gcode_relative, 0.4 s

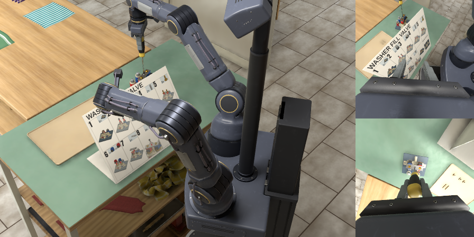R 518 -501 249, 0 0 -100, -8 100 0, 29. L 394 -7 340, -1 -67 -74, -100 1 0, 46. Base. Camera -93 1092 1383, 20 -70 -68, -97 -25 -2

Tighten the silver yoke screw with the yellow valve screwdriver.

T1 G91 G1 X-0.1 Y0.9 Z9.9 A0.0 B0.2 C19.2 S0.0
T2 G91 G1 X-0.1 Y-0.2 Z0.0
